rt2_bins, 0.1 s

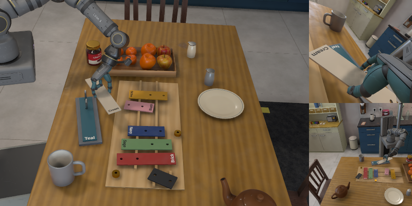R 421 -211 96, 7 -23 -97, -97 -26 -1, 30, tips 13 11 104, 13 69 105, 5 38 53. Base. Camera 271 -1371 1027, 23 73 -64, 96 -26 5

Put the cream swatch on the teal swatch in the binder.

0 119 123 127 128 128 116 209 128 128 128 128 128 128 128 128 128 128 128 128
